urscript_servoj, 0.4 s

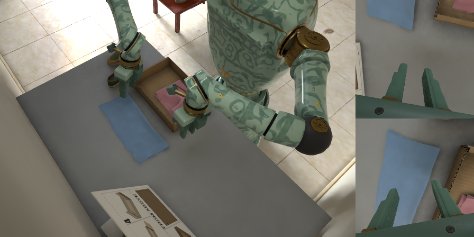R joints 109 29 -97 101 -127 97 -73, 558 -103 104, 21 1 -98, -87 -45 -20, 52. L joints 111 44 -91 114 123 -108 15, 505 179 141, 14 0 -99, -99 -1 -14, 25. Torso joints 211. Base. Camera 801 499 926, -33 -41 -85, -80 60 2
servoj([1.9102, 0.5067, -1.6903, 1.7605, -2.2210, 1.6850, -1.2803]) # right
rq_move(134) # right
servoj([1.9370, 0.7766, -1.5861, 1.9981, 2.1395, -1.8778, 0.2558]) # left
rq_move(196) # left
set_torso([0.211])
set_base([0.000, 0.000, 0.0000])

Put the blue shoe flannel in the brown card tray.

servoj([1.9215, 0.4428, -1.7075, 1.6515, -2.1305, 1.6543, -1.5645]) # right
servoj([1.9872, 0.9290, -1.5891, 2.0349, 2.2814, -1.9531, 0.1765]) # left
